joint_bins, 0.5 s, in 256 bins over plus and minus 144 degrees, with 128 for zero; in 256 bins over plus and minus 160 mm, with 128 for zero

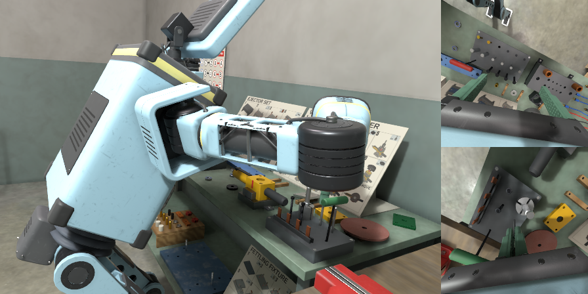R joints 136 79 -101 126 -84 94 -88, 388 -372 102, 0 -1 -100, 71 70 -1, 4. L joints 157 79 -93 122 -64 114 -119, 345 386 256, 0 0 -100, -21 98 0, 110. Torso joints 387. Base. Camera -225 -911 407, 48 84 -24, 88 -48 7

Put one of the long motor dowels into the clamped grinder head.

137 124 134 124 138 138 130 1 128 128 128 128 128 128 128 255 126 128 128 128
